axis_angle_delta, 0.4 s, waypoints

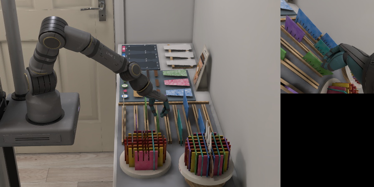R 499 -29 909, 0 0 -100, 100 0 0, 12, tips 13 27 104, 18 52 105, 3 52 105. Base. Camera 390 -1490 1811, 2 87 -49, 100 -3 0

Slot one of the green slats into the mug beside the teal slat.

position: -0.1 -0.2 -3.1; gripper: 1.2; thumb: 0.0 0.0 0.0; index: 0.0 0.0 0.0; middle: 0.0 0.0 0.0
base: 0.0 0.0 0.0
